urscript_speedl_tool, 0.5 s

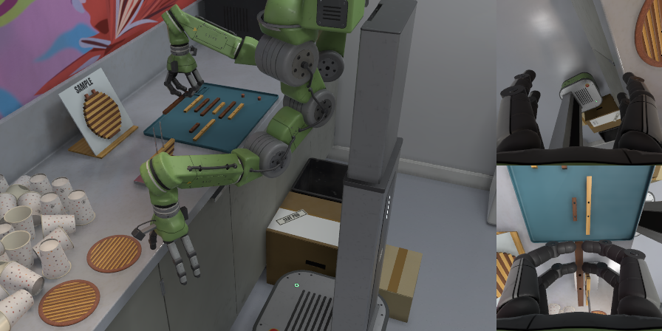R -230 774 1568, 1 100 1, 92 -1 -40, 7, tips 18 -11 130, 18 11 130, -18 11 131, -18 -11 131. L -206 897 930, 0 100 0, -60 0 80, 126, tips 18 74 147, 18 -74 147, -18 -74 147, -18 74 147. Base. Camera 940, -2 56 83, 100 3 0

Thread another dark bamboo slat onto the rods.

speedl(in_tool([-0.213, 0.029, -0.050, 0.00, 0.00, 0.00]), a=5) # right
rq_move(255) # right
set_thumb([0.000, 0.000, 0.000]) # right
set_index([0.000, 0.000, 0.000]) # right
set_middle([0.000, 0.000, 0.000]) # right
set_ring([0.000, 0.000, 0.000]) # right
speedl(in_tool([0.001, 0.000, 0.000, 0.00, 0.00, 0.00]), a=5) # left
rq_move(0) # left
set_thumb([0.000, 0.000, 0.000]) # left
set_index([0.000, 0.000, 0.000]) # left
set_middle([0.000, 0.000, 0.000]) # left
set_ring([0.000, 0.000, 0.000]) # left
set_base([0.000, 0.000, 0.000])
